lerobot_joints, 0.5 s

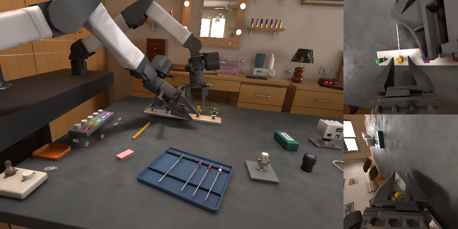R joints 51 70 61 1 132 -53, 550 78 791, 86 -1 -51, -51 8 -86, 26. L joints 2 59 66 44 68 83, 571 175 795, 16 -39 -91, -96 15 -23, 34. Camera 501 -540 1015, -3 94 -34, 100 6 6
{"right_j1.pos": 50.7, "right_j2.pos": 70.4, "right_j3.pos": 61.2, "right_j4.pos": 1.5, "right_j5.pos": 132.2, "right_j6.pos": -53.5, "right_grip.pos": 35, "left_j1.pos": 2.2, "left_j2.pos": 58.6, "left_j3.pos": 66.2, "left_j4.pos": 44.4, "left_j5.pos": 67.7, "left_j6.pos": 82.7, "left_grip.pos": 46}

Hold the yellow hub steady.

{"right_j1.pos": 52.4, "right_j2.pos": 63.9, "right_j3.pos": 71.5, "right_j4.pos": 1.3, "right_j5.pos": 132.6, "right_j6.pos": -52.0, "right_grip.pos": 35, "left_j1.pos": 2.2, "left_j2.pos": 58.5, "left_j3.pos": 66.2, "left_j4.pos": 45.4, "left_j5.pos": 67.7, "left_j6.pos": 82.7, "left_grip.pos": 46}
